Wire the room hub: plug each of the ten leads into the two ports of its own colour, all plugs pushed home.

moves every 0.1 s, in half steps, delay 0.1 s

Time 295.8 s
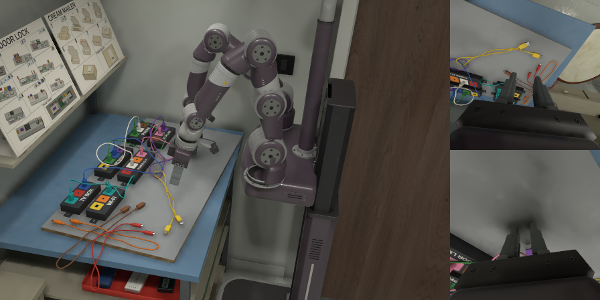C531 R479764686502600502558500419025e499639681 L470721574476597502489500401036e527611577

R492508494500500500500
R486502488
R480502486
R480502483
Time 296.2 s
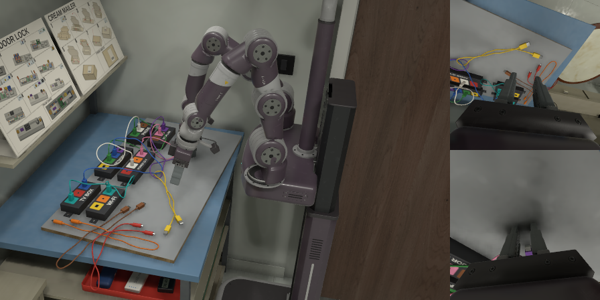C531 R478765685503600502558500419024e497641680 L471720575476597502489500401036e527611577

R480502483
R479502485
R479504485
R482504484
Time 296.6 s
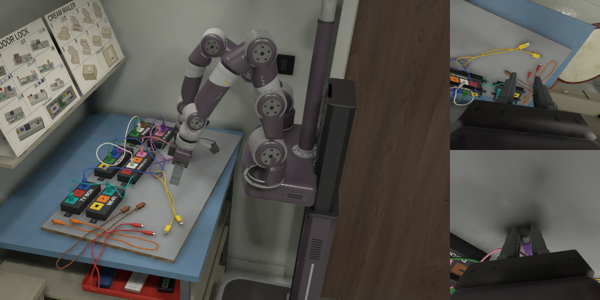C531 R474766682504600502559500419024e496642678 L470720575476597502489500401036e527611577

R486504488
R487504491500500503476
hold
hold
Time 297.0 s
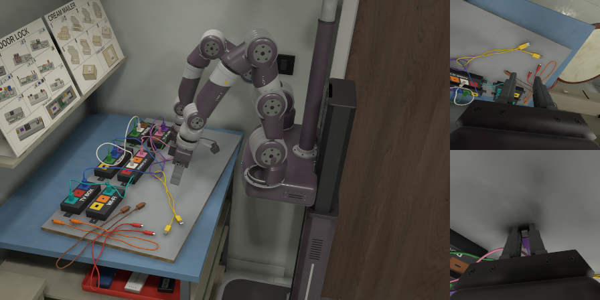C531 R470766679503600502559500419015e495643676 L470720575476597502489500401036e527611577

hold
hold
hold
R519500490501500498505 L502500523499486492500
R538494477 L503500542499474483500
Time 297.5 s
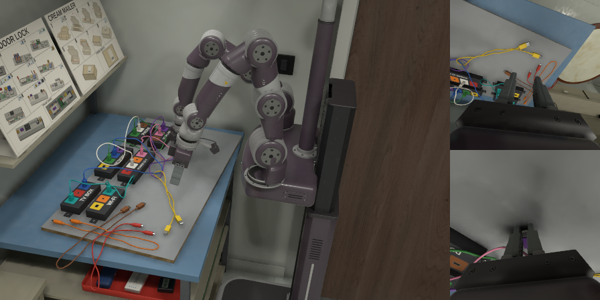C531 R470766679502600502559500419015e495643676 L470720574476597502489500401036e527611577

R558478460500500500500 L504500551500470479500e480508514
R565458445499500502500 L505500549501468480500
R547440432495496503500 L507498551504468480500
R517432425491492508500 L506498552506468481500
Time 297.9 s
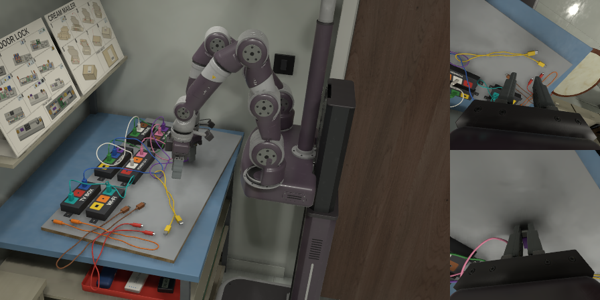C531 R480761671502600503559501419015e501637670 L470721585490600498511499401036e523612580

R493434418486488514500 L504500554507468480500
R482438416482482519500 L503500555508470481500
R483448425478480520500 L503500555508470481500
R484456439476480522500e534478500 L505498556510468482500
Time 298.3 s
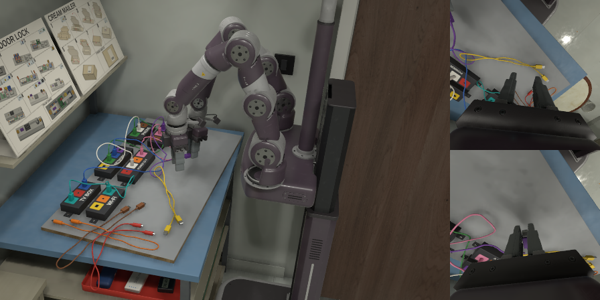C531 R480747654492599494566501425015e514626662 L471721596505600501534499406036e516614584

R485466456476478522500e533490510 L505498556513468482500e484502507
R489474467475478523500e541506519 L505500556513468482500e470512514
R492480475473480522500e543518523 L503500558513468482500e471512515
R493484484475480520500 L502498559514468483500e476510513
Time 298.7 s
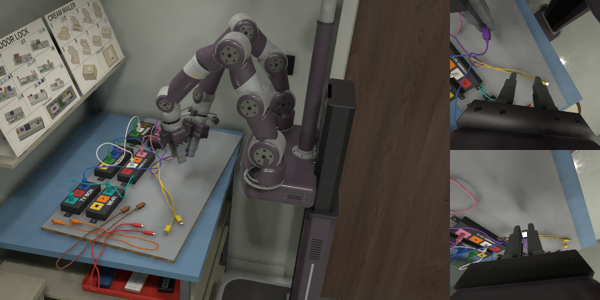C531 R478741643479594475576500436015e522624664 L471721608517598511556500417036e509617587

R496490489479482516500 L500498558516468485500e480512512
R499492492485486511500 L500498558517468486500e481510507
R501494493492494506500 L500502558516468487500e484510510
R503498497496498502500 L502506559518470489500e484512513
